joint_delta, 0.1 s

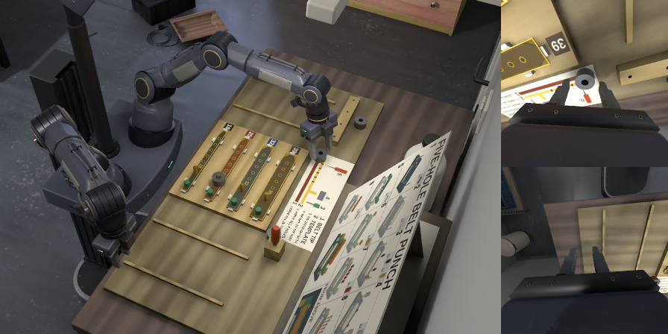R joints 4 10 -25 63 -14 98 -31, 385 -480 196, 0 0 -100, 0 100 0, 30. L joints -17 50 -22 46 1 75 -23, 666 169 59, 20 -9 -98, 42 91 0, 56. Torso joints 583. Base. Camera 1013 -1100 1524, -27 58 -77, 91 42 1

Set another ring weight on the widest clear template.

L503503501522500475498500 B500500500
